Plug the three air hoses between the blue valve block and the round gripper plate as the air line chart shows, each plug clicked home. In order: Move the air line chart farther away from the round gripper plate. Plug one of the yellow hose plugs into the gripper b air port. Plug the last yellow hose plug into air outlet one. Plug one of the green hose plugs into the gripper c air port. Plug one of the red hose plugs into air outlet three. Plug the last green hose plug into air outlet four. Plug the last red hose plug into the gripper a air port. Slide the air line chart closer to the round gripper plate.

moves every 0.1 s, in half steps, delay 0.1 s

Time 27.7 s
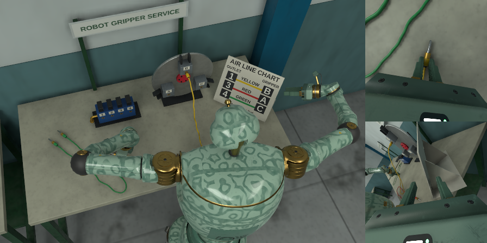C559 R640871519410537523540550577050e683830438 L435913447466594504514501599014e418823396

hold
L499492504
L499468504
L500450500
L499448497
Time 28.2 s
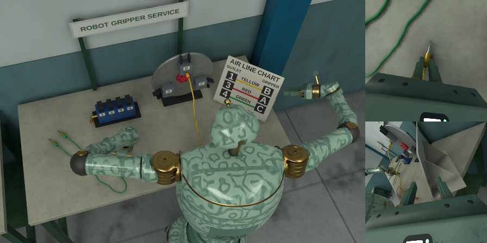C559 R639871520410537523540550577050e683830438 L435909448466594505514500599014e418822392

L498462499
L500484500
hold
hold
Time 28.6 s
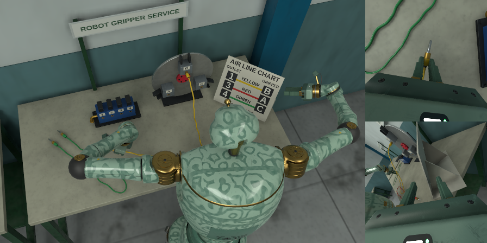C559 R640871520410537523540550577050e683830438 L435902448466594505514500599014e418821390

hold
hold
L495482509500516500500
L490464520500532500500
L483466534500546500500
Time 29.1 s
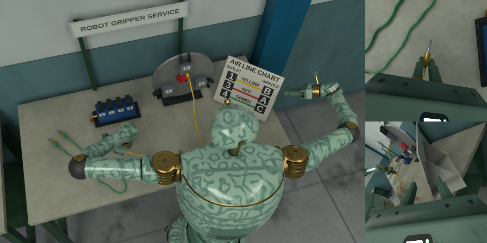C559 R640871520410537523540550577050e683830438 L434900449467594507522500597014e418820388

L476474546502556501500
L473478554502562501500
L474478552502564501500
L474478550500562500500
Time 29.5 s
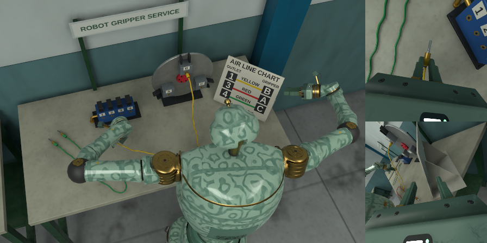C559 R640871520410537523540550577050e683830438 L429894459473594521560500580014e418820385

L474480550502562501500
L476494551501560503500
L478508552501554503500
L485522544500540500500
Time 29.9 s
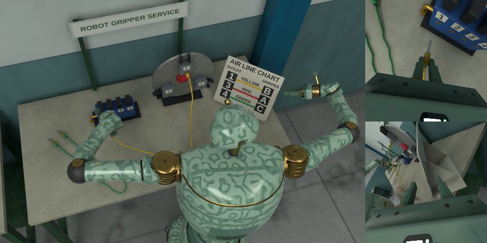C559 R640871520410537523540550577050e683830438 L424892471484594530589500545014e418819388

L490528531500526500500
L494520515
L499506504502504501500
hold
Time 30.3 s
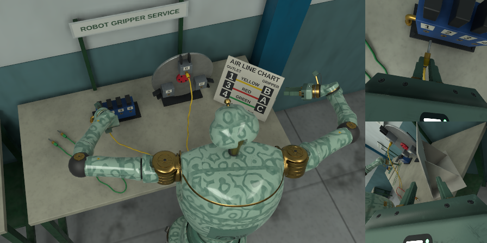C559 R640871520410537523540550577050e683830438 L421897477490594533595500530014e418820392

hold
hold
hold
hold
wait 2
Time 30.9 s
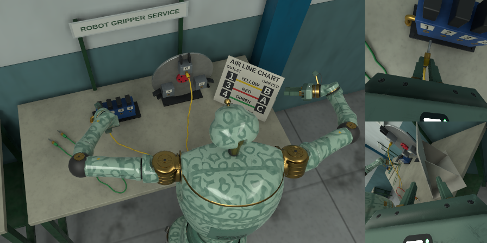C559 R640871520410537523540550577050e683830438 L421897476490594533595500530014e418820392

hold
hold
L490510505
L480520512
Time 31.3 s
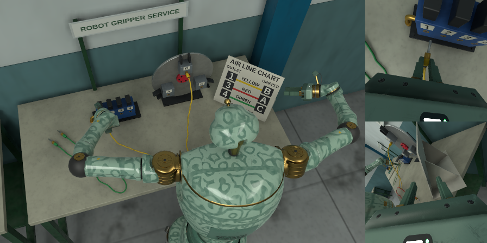C559 R640871520410537523540550577050e683830438 L421897477490594533595500530014e418820392

L478520513
L480516512
L489508513
L494502515
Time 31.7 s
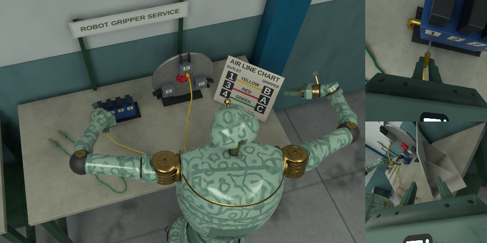C559 R640871520410537523540550577050e683830438 L417901479490594533595500530014e418821396

L494500517
L494500517
hold
L499498502
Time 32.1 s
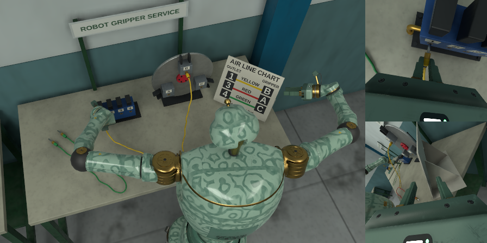C559 R640871520410537523540550577050e683830438 L416901483490594533595500530014e418822399

hold
hold
hold
hold
L498500510
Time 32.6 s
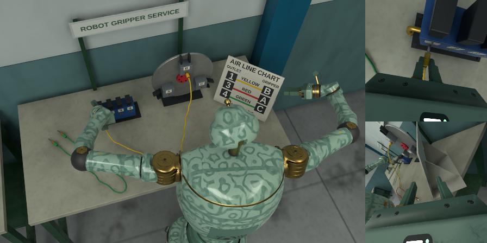C559 R640871520410537523540550577050e683830438 L416901483490594533595500530014e418822399

L495500519
L493500525
L493500525
L492500527
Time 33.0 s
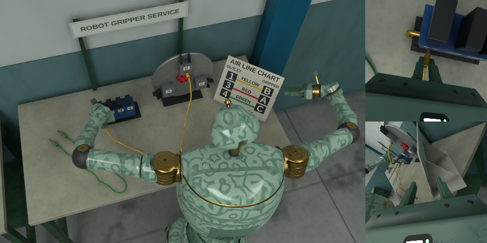C559 R640871519410537523540550577050e683830438 L415901486490594532595500530014e419822402

L490500531
L493500523
hold
hold
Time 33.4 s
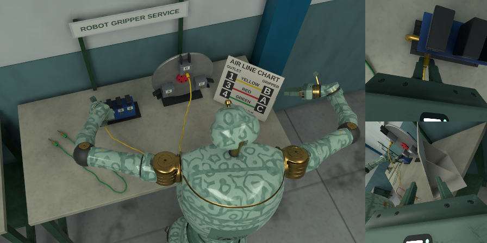C559 R640871519410537523540550577050e683830438 L414901488490594531595500530014e419823404

hold
L498500506
L501500496
L502498494
hold
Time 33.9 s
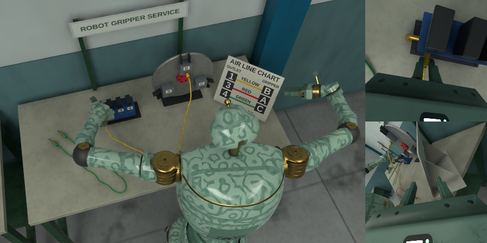C559 R640871520410537523540550577050e683830438 L414901488489594533595500530014e419822403

L503498497
hold
L503498497500500500515
L501498498500500500514
L500498500
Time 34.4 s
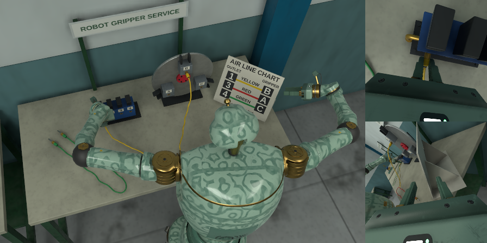C559 R640871520410537523540550577050e683829438 L414901487489594533595500530029e419822403

L497498501
L498496499
L502474488
L506452479
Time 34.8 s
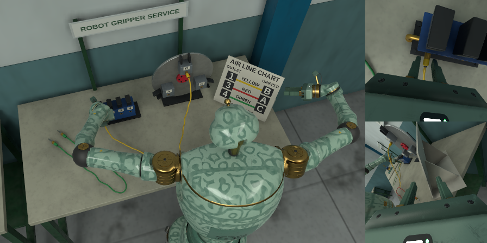C559 R640871520410537523540550577050e683830438 L414900487489594533595500530028e419822401

L507446475
L506456479
L504474489
L501492496
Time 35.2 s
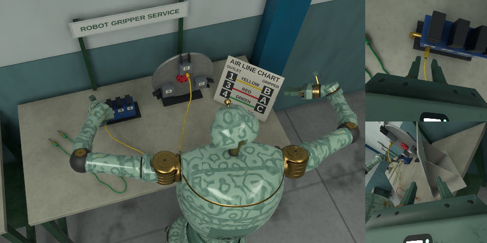C559 R640871520410537523540550577050e683830438 L415890483489594533595500530028e418820395

hold
hold
L481488493500492500508
L458480486500482500500
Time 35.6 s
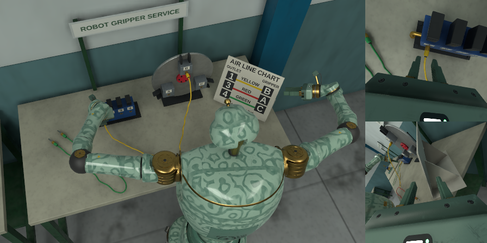C559 R640871520410537523540550577050e683830438 L414889482489594533595500532028e418820395

L431492480500474500500
L408512473500468500500
L394522468500464500500
L389522466500460500500
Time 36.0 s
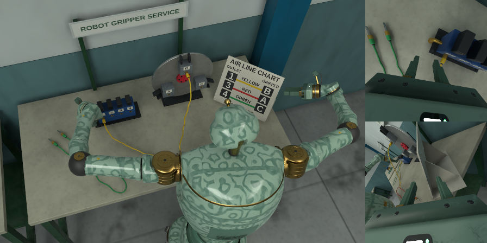C559 R640871520410537523540550577050e683830438 L396890477482594529585500553036e418820392

L387522465500460500500
L391524467500462500500
L406536477499466502500
L428550487499472502500
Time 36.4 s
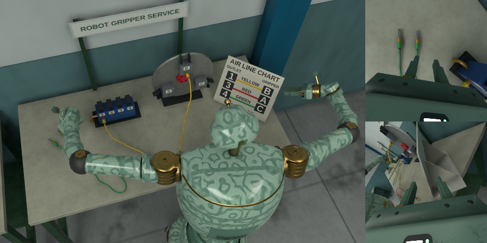C559 R640871520410537523540550577050e683829438 L373896470475594523567500575036e418822397

L456550498499482502500e507514548
L477540504501492503500
L490520505501496503500
L497508501
